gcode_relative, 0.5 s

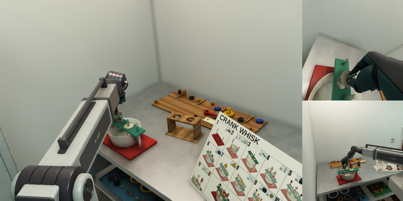R 451 541 1018, -3 -1 -100, 32 95 -1, 0, tips 16 43 122, 17 62 122, 7 34 71, -8 28 65, -17 31 57. Base. Camera 12 -619 1701, 42 78 -47, 84 -53 -11

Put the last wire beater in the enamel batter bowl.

G91 G1 X0.2 Y0.4 Z-17.2 A0.0 B0.0 C0.0 S0.2
